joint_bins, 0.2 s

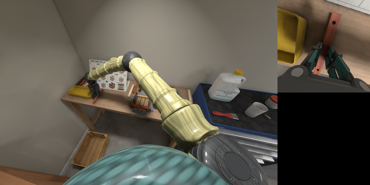R joints 95 5 47 58 120 58 -97, 922 23 31, 0 0 -100, -65 -76 0, 21. Torso joints 793. Base. Head -27 46. Camera 123 -37 783, 62 -32 -72, -45 -89 0

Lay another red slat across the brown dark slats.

139 133 124 142 132 127 138 1 128 128 128 128 128 128
